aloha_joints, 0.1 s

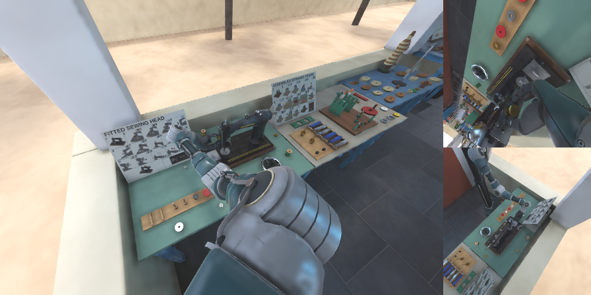R joints 30 18 9 57 -41 -104 -87, 425 -529 187, -50 -87 0, -10 6 -99, 34, tips 15 22 124, 23 71 125, 6 71 125, -10 40 66, -21 39 59. Torso joints 840. Base. Head -57 50. Camera 96 -69 797, 35 -53 -77, -84 -55 0
[0.522, 0.316, 0.154, 0.995, -0.717, -1.817, -1.520, 0.35, 0.015, 0.022, 0.124, 0.023, 0.071, 0.125, 0.006, 0.071, 0.125, -0.010, 0.040, 0.066, -0.021, 0.039, 0.059, 0.840, 0.000, 0.000, 0.000, -0.990, 0.875]

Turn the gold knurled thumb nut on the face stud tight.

[0.523, 0.316, 0.154, 0.992, -0.718, -1.815, -1.516, 0.33, 0.015, 0.024, 0.124, 0.023, 0.069, 0.125, 0.006, 0.069, 0.125, -0.010, 0.041, 0.066, -0.021, 0.039, 0.060, 0.840, 0.000, 0.000, 0.000, -0.990, 0.875]
